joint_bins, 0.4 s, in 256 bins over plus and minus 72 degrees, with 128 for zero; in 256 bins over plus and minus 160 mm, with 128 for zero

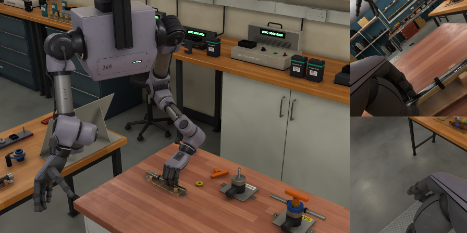R joints 12 6 115 -21 -106 128, 490 -385 1209, 69 5 -73, -42 -78 -45, 96, tips 15 -12 123, 26 105 124, 5 106 125, -16 106 122, -40 102 103. L joints -33 0 115 52 -66 -82, 219 119 950, 11 -23 -97, -38 89 -26, 12, tips 15 -32 124, 21 -57 125, 5 -60 125, -12 -57 122, -30 -54 109. Torso joints 716. Base. Camera 1637 -525 2024, -81 39 -44, 44 90 -2

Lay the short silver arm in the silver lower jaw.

128 128 128 128 128 128 255 128 128 128 128 128 128 128 128 128 128 128 128 128 128 128 125 144 136 141 132 136 0 128 128 128 128 128 128 128 128 128 128 127 128 128 128 128 128 128 128 128
